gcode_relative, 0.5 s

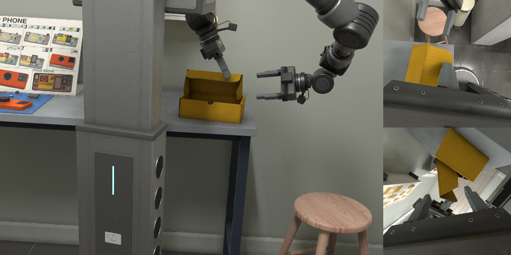R 384 -300 131, 1 98 -19, -69 -13 -71, 75. L 330 -192 170, 3 -50 -87, -100 -6 0, 0. Base. Camera -1236 -452 495, 92 22 -31, 25 -97 5

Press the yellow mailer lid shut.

T1 G91 G1 X55.7 Y12.2 Z-10.8 A-9.7 B-46.6 C19.0 S75.4
